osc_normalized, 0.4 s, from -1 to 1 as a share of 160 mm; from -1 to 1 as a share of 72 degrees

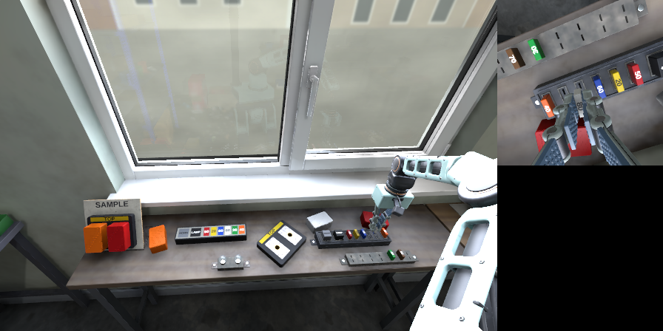R 618 -200 98, -1 0 -100, -16 99 0, 8. Base. Camera 5 154 777, 78 17 -60, 22 -98 0

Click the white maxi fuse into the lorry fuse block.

[0.013, -0.008, -0.087, -0.006, 0.000, 0.061, 0.99, 0.000, 0.000, 0.000]
